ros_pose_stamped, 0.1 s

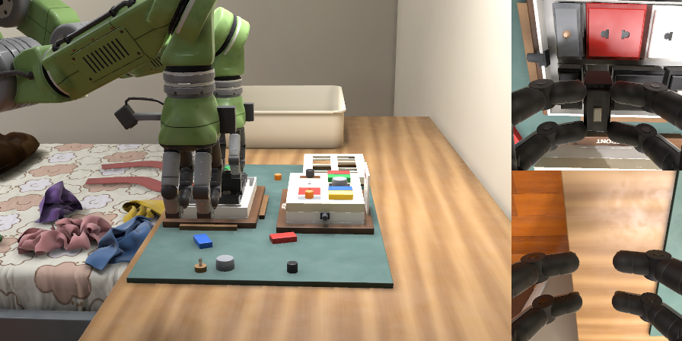R 472 -376 149, 0 0 -100, 4 100 0, 24, tips 18 -20 130, 18 20 130, -18 20 131, -18 -20 131. L 477 23 82, 0 0 -100, 4 100 0, 16, tips 18 17 130, 18 -16 130, -18 -16 130, -18 17 130. Base. Camera 588 -1186 430, -5 96 -27, 100 5 -2
right_pose: {position: {x: 0.4721, y: -0.3761, z: 0.1489}, orientation: {x: 0.018, y: 1.000, z: 0.000, w: 0.002}}
right_gripper: {position: 0.0235}
right_thumb: {thumb_x: 0.0184, thumb_y: -0.0198, thumb_z: 0.1300}
right_index: {index_x: 0.0184, index_y: 0.0197, index_z: 0.1302}
right_middle: {middle_x: -0.0184, middle_y: 0.0196, middle_z: 0.1307}
right_ring: {ring_x: -0.0184, ring_y: -0.0200, ring_z: 0.1308}
left_pose: {position: {x: 0.4770, y: 0.0235, z: 0.0817}, orientation: {x: 0.020, y: 1.000, z: -0.001, w: 0.002}}
left_gripper: {position: 0.0162}
left_thumb: {thumb_x: 0.0184, thumb_y: 0.0166, thumb_z: 0.1301}
left_index: {index_x: 0.0184, index_y: -0.0156, index_z: 0.1302}
left_middle: {middle_x: -0.0184, middle_y: -0.0156, middle_z: 0.1303}
left_ring: {ring_x: -0.0184, ring_y: 0.0166, ring_z: 0.1304}
base: {forward: 0.0000, left: 0.0000, turn_left: 0.000}

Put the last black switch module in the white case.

right_pose: {position: {x: 0.4721, y: -0.3762, z: 0.1489}, orientation: {x: 0.018, y: 1.000, z: 0.001, w: 0.002}}
right_gripper: {position: 0.0237}
right_thumb: {thumb_x: 0.0184, thumb_y: -0.0199, thumb_z: 0.1301}
right_index: {index_x: 0.0184, index_y: 0.0198, index_z: 0.1301}
right_middle: {middle_x: -0.0184, middle_y: 0.0197, middle_z: 0.1306}
right_ring: {ring_x: -0.0184, ring_y: -0.0201, ring_z: 0.1307}
left_pose: {position: {x: 0.4759, y: 0.0228, z: 0.0735}, orientation: {x: 0.020, y: 1.000, z: -0.002, w: 0.002}}
left_gripper: {position: 0.0014}
left_thumb: {thumb_x: 0.0184, thumb_y: 0.0102, thumb_z: 0.1266}
left_index: {index_x: 0.0184, index_y: -0.0051, index_z: 0.1247}
left_middle: {middle_x: -0.0184, middle_y: -0.0041, middle_z: 0.1242}
left_ring: {ring_x: -0.0184, ring_y: 0.0041, ring_z: 0.1239}
base: {forward: -0.0001, left: 0.0000, turn_left: 0.000}
